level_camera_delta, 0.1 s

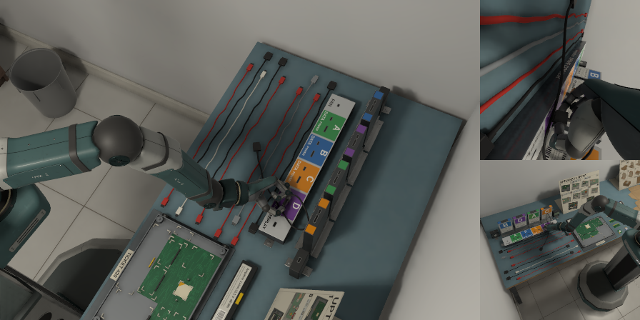R 28 1388 547, 71 53 -46, 53 1 85, 8, tips 13 31 107, 18 63 108, 7 46 62. Base. Camera 1431, -7 89 45, 100 7 0

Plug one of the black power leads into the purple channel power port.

R499503499495498503492t503506496i501490496m500500500 B500500500
